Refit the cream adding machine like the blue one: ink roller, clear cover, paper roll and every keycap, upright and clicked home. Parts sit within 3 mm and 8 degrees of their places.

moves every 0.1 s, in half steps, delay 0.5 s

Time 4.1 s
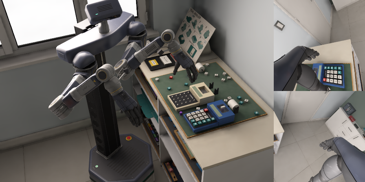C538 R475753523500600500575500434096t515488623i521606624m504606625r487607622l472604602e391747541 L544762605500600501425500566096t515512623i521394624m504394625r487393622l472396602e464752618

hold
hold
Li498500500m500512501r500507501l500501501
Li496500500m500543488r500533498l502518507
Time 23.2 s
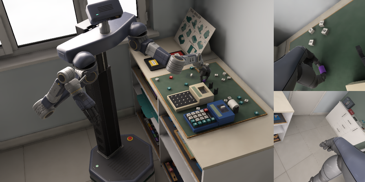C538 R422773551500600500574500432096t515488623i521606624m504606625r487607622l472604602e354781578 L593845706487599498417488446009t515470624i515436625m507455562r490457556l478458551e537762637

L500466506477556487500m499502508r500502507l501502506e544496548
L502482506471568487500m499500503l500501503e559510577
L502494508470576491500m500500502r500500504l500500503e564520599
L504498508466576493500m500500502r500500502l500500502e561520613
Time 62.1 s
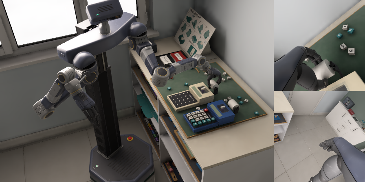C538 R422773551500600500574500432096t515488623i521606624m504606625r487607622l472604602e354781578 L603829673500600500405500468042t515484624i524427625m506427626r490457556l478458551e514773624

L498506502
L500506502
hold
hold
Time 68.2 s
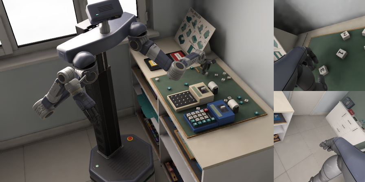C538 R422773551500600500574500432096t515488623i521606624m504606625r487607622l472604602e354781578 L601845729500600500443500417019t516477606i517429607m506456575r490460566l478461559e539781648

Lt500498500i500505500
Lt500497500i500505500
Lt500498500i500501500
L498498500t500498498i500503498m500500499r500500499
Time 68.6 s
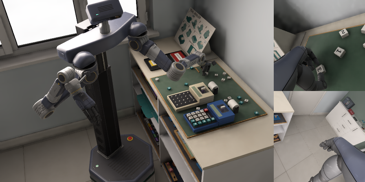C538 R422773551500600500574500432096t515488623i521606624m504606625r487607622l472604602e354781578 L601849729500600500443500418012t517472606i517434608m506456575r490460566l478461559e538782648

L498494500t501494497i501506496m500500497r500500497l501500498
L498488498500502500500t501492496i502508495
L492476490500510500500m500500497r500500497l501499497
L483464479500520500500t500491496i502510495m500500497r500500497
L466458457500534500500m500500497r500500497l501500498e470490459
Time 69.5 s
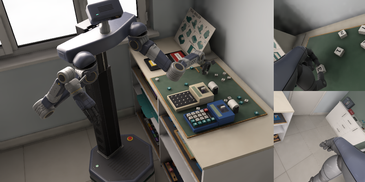C538 R422773551500600500574500432096t515488623i521606624m504606625r487607622l472604602e354781578 L601846728500600500441500419007t518470607i518438608m506456571r490460564l479461557e538782647

L436468413498572502500m500500497r500499497l500499498e445522478
L436482413500574502500e445526486
L436494413498574502500m500499498e446530492
L436500413498572502500m500499498r499499499l500499499e444528496
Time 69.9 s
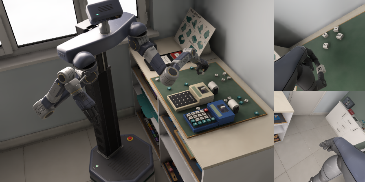C538 R422773551500600500574500432096t515488623i521606624m504606625r487607622l472604602e354781578 L591837715500600500417501444007t518470607i518438608m506456568r490460560l479460554e528783637

L436502413498572502500e444526496
L434502413498572502500e446524498
L434502413498572502500r500498499e444522500
L436506413498572502500e442520505
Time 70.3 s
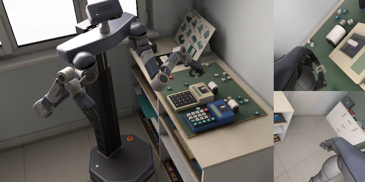C538 R422773551500600500574500432096t515488623i521606624m504606625r487607622l472604602e354781578 L576830693501600501400501502007t518470607i518438608m506456565r491459557l479459552e514789632

L436512415498570502500e442516507
L440518421498566502500e442516509
L447524430498558504500e446516510
L462528450500542504500e460512510
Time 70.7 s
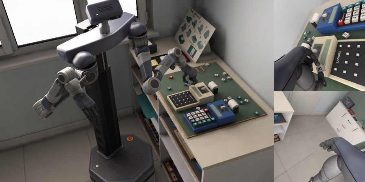C538 R422773551500600500574500432096t515488623i521606624m504606625r487607622l472604602e354781578 L563829673501600501415500553008t518470607i518438608m506455563r490458556l478458551e501794631

L477526471500526502500e474508507
L489518486498514500500e488504505
hold
hold
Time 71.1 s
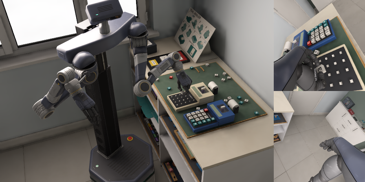C538 R422773551500600500574500432096t515488623i521606624m504606625r487607622l472604602e354781578 L550832655501600500452500588008t518470607i518438608m506455563r490457556l478458551e487798632

L500502504
hold
hold
L500506504500498500500
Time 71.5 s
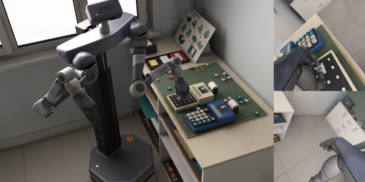C538 R422773551500600500574500432096t515488623i521606624m504606625r487607622l472604602e354781578 L545837649501600500469500595008t518470607i518438608m506455563r490457556l478458551e480800633

L502514504500496500500
L502514504
L502510504500498500500
L500508504
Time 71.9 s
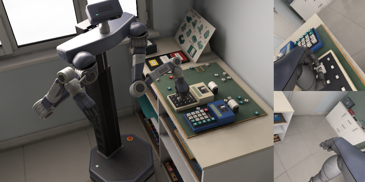C538 R422773551500600500574500432096t515488623i521606624m504606625r487607622l472604602e354781578 L545837649500600500468500595008t518470607i518438608m506455563r490457556l478458551e481800633

L500508502
L500506502
L500504502
hold
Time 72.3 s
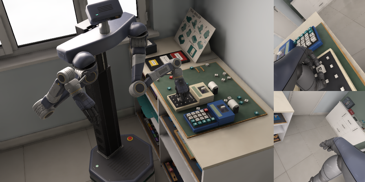C538 R422773551500600500574500432096t515488623i521606624m504606625r487607622l472604602e354781578 L546839649500600500467500594008t518470607i518438608m506455563r490457556l478458551e480800634

L500502502
hold
hold
L500498502t500493497i501507497
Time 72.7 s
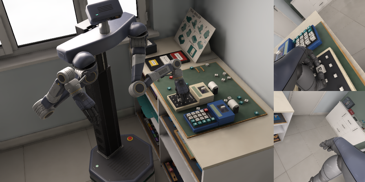C538 R422773551500600500574500432096t515488623i521606624m504606625r487607622l472604602e354781578 L546841649500600500466500594008t518470607i518438608m506455563r490457556l478458551e479800634

Lt500498499i500503499
L500494502t500501500i500499500
L500488502t500502500i500498500
L504484504t500504501i500496500
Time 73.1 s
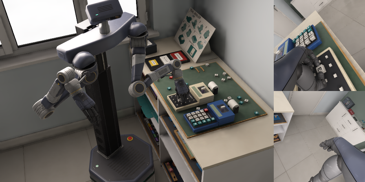C538 R422773551500600500574500432096t515488623i521606624m504606625r487607622l472604602e354781578 L546841649500600500466500594008t518470607i518438608m506455563r490457556l478458551e479800634

L512478505t499508500i499491500m500501503r500502502l500501501
L534462505t499506500m500501507r500501504l501503503
L556446506t499503499m500501509r500502507l501502505e578492497
L578446509500502500500l500501503e600482496
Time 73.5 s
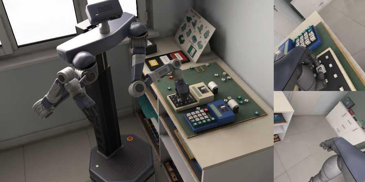C538 R422773551500600500574500432096t515488623i521606624m504606625r487607622l472604602e354781578 L546840649500600500466500594008t518470607i518438608m506455563r490457556l478458551e479800634

L595454510m500500504r500500504l500500502
L601470512500502500500m500500503r500500502l500500502
L603486512498502500500r500500502
L603496512e587470520
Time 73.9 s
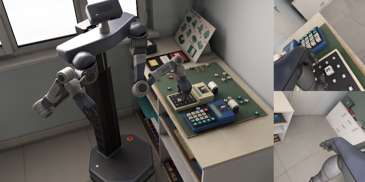C538 R422773551500600500574500432096t515488623i521606624m504606625r487607622l472604602e354781578 L549835649500600500466500594019t517477607i517430608m506456566r490458558l478460552e484801634

L603500510500502498500r500500502l500500502e581466523
L602500508r500501501e577466529
L603500510500502498500r500501501e574466535
L603502510l501500501e572464541
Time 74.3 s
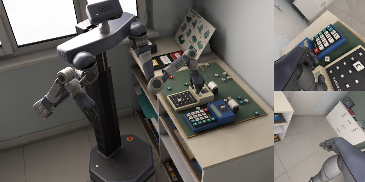C538 R422773551500600500574500432096t515488623i521606624m504606625r487607622l472604602e354781578 L571825651499600501468499595019t517477606i517429608m506457574r490459564l478461557e507796635

L602510508
L600524506498502498500
L594540506
L578554505
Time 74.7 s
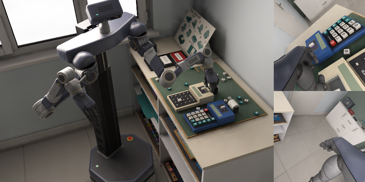C538 R422773551500600500574500432096t515488623i521606624m504606625r487607622l472604602e354781578 L594825653499600501469499595019t517477606i517429608m506457574r490459566l478461559e525789640

L558562503498500496500
L532560501
L512552497
L502534494
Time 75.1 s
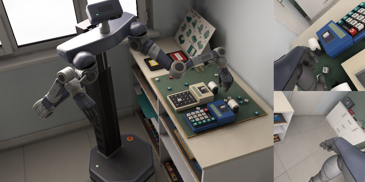C538 R422773551500600500574500432096t515488623i521606624m504606625r487607622l472604602e354781578 L616829655498600501471499596019t517477606i517429608m506457574r490460566l479461559e541782652

L500516496500500498500
hold
hold
hold
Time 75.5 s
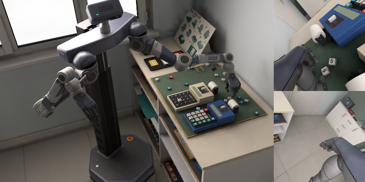C538 R422773551500600500574500432096t515488623i521606624m504606625r487607622l472604602e354781578 L627840656499600500471499596019t517477606i517429608m506457574r490460566l479461559e550779667

L498500500
Lt500496500i500505500
L498508500t500495500
L498516500t501496500i501505500
L498516500i501505500
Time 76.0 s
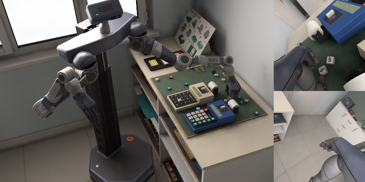C538 R422773551500600500574500432096t515488623i521606624m504606625r487607622l472604602e354781578 L627845656500600500471500596019t517477606i517429608m506457574r490460566l479461559e550781669

L498510500t501499500i501505500
L500504502t500498500i500505500
Lt500497500i500505500
Lt500496500i501505500
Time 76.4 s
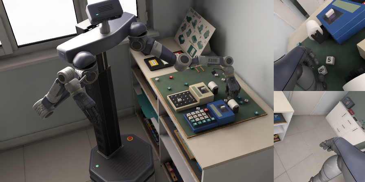C538 R422773551500600500574500432096t515488623i521606624m504606625r487607622l472604602e354781578 L627847655500600500471500596014t517474607i517433608m506457574r490460566l479461559e550781669

Lt500499499i501503498m500500499
Lt500495497i501506496m500500497r500500497l500500498
Lt500492496i501508495
L498492500m500500497r500500497l501500497
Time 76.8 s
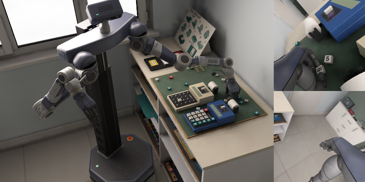C538 R422773551500600500574500432096t515488623i521606624m504606625r487607622l472604602e354781578 L627849655500600500471500596009t518472607i518438608m506457574r490460566l479461559e550781670

L496480500t501492496i502511495m500500497r500500497l501499497
L494460500m500500497r500500497
L490444502t500492496m500500497r500500497l500500498e495486466
L472436499m500500497r500500497l500500498
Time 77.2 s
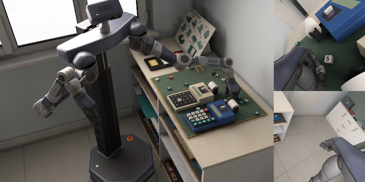C538 R422773551500600500574500432096t515488623i521606624m504606625r487607622l472604602e354781578 L628849655500600500471500596008t518470607i518439608m506457572r490460565l479461558e550781671

L450436498
L424442497m500500497r500499497l500499498
L406448496
L396464495500498502500
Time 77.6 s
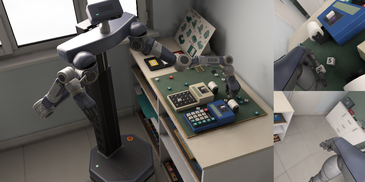C538 R422773551500600500574500432096t515488623i521606624m504606625r487607622l472604602e354781578 L627843655500600500471500596007t519470607i518439609m507457569r490460561l479460555e549781668

L390484497m500499498r499499499l500499499e429532443
L388496497e426532451
L388500497500500502500
L390502497500498502500m500499499r500498499l500499499
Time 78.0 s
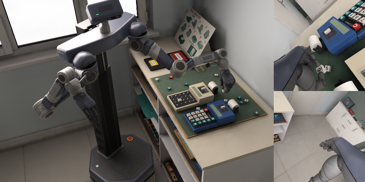C538 R422773551500600500574500432096t515488623i521606624m504606625r487607622l472604602e354781578 L615830655501600500471500596007t518470607i518439609m507457565r491460558l479460553e543782654

L388508497
L388520495e407534480
L392532495e401530486
L408540498500498502500e406526496
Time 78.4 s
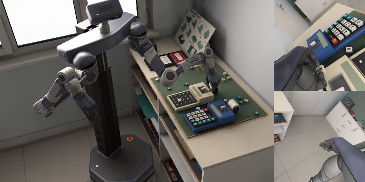C538 R422773551500600500574500432096t515488623i521606624m504606625r487607622l472604602e354781578 L594826654501600500470500595008t518470607i518439609m507456563r490459557l478459552e527789641

L426542501e418520502
L452532500
L476518501
L492508502
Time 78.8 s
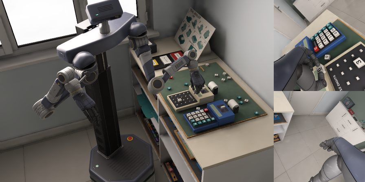C538 R422773551500600500574500432096t515488623i521606624m504606625r487607622l472604602e354781578 L567829652501600500469500595008t518470607i518439609m507455562r490457556l478458551e507797636

hold
hold
hold
L500508502500502500500
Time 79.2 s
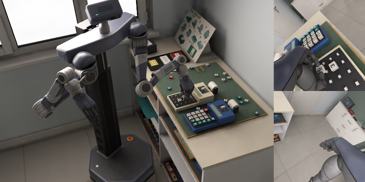C538 R422773551500600500574500432096t515488623i521606624m504606625r487607622l472604602e354781578 L553836651501600500468500595008t518470607i518439609m507455562r490457556l478458551e490802635

L500516502500504500500
L502516502
L502510502498502500500
L500508502
L498508502
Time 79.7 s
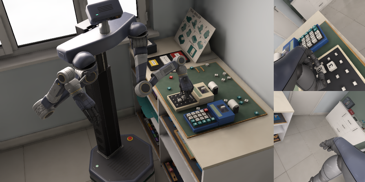C538 R422773551500600500574500432096t515488623i521606624m504606625r487607622l472604602e354781578 L552837651500600500468500595008t518470607i518439609m507455562r490457556l478458551e488802635

L500506502
L500506502
hold
hold
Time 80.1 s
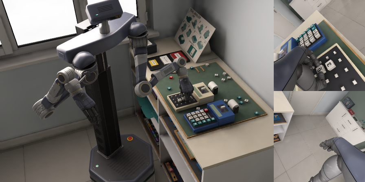C538 R422773551500600500574500432096t515488623i521606624m504606625r487607622l472604602e354781578 L553840651500600500470500595008t518470607i518439609m507455562r490457556l478458551e488803636

L500500502t499494497i502508496
L500498504t500498499i501503499
L500494504t500501500i500499500
L502490504t500503500i499498500
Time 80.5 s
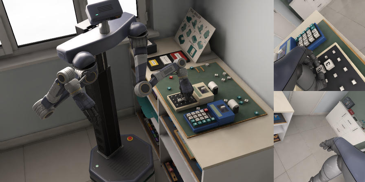C538 R422773551500600500574500432096t515488623i521606624m504606625r487607622l472604602e354781578 L553841651500600500470500595008t518470607i518439609m507455562r490457556l478458551e488803637

L504484504t500504501i499496500
L510478510500496500500t500506500i499493499m500500501r500500501l500501501
L527464521500490500500t499505499i499492499m500501505r500502504l501502503
L546448534500484500500m500502507r500501503l501502506e566482495
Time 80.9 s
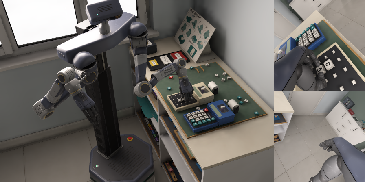C538 R422773551500600500574500432096t515488623i521606624m504606625r487607622l472604602e354781578 L552841651500600500470500595008t518470607i518439609m507455562r490457556l478458551e488803637

L562444547500478500500m500502508r500502506l500501503e586474498
L576452555500472500500m500500506e594474506
L583472558500470500500m500500505r500500504l500500502e589476514
L583488560500470500500r500500502e577478521
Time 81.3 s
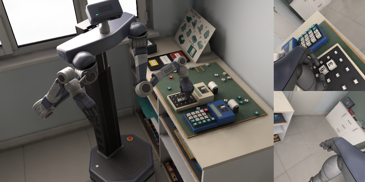C538 R422773551500600500574500432096t515488623i521606624m504606625r487607622l472604602e354781578 L554838652500600500469500595014t518474608i517435609m507455563r490457556l478458551e490803637

L583496560500470500500r500500502e569478525
L583498560500470498500r500500502l500500502e563478525
L583500560500470498500r500500502e559476527
L583500558500470498500e555476530
